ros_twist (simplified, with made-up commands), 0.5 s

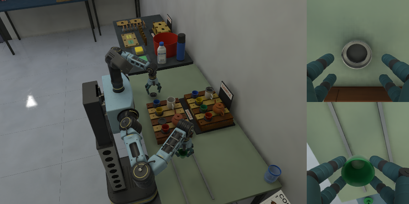R 329 -347 1018, 0 -1 -100, 95 -31 1, 34, tips 18 -25 131, 19 26 131, -19 26 131, -19 -26 131. L 327 331 912, 0 -1 -100, 100 -3 0, 71, tips 19 44 131, 19 -44 131, -19 -44 131, -19 44 131. Base. Camera 46 -969 2072, 15 70 -70, 97 -25 -4

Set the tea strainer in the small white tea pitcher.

right_twist: {linear: {x: -0.012, y: 0.231, z: -0.001}, angular: {x: 0.00, y: 0.00, z: 0.00}}
right_gripper: {position: 0.019}
right_thumb: {thumb_x: 0.000, thumb_y: 0.000, thumb_z: 0.000}
right_index: {index_x: 0.000, index_y: 0.000, index_z: 0.000}
right_middle: {middle_x: 0.000, middle_y: 0.000, middle_z: 0.000}
right_ring: {ring_x: 0.000, ring_y: 0.000, ring_z: 0.000}
left_twist: {linear: {x: -0.003, y: 0.004, z: -0.013}, angular: {x: -0.01, y: 0.01, z: 0.00}}
left_gripper: {position: 0.072}
left_thumb: {thumb_x: 0.000, thumb_y: 0.000, thumb_z: 0.000}
left_index: {index_x: 0.000, index_y: 0.000, index_z: 0.000}
left_middle: {middle_x: 0.000, middle_y: 0.000, middle_z: 0.000}
left_ring: {ring_x: 0.000, ring_y: 0.000, ring_z: 0.000}
cmd_vel: {linear: {x: 0.000, y: 0.000}, angular: {z: 0.000}}
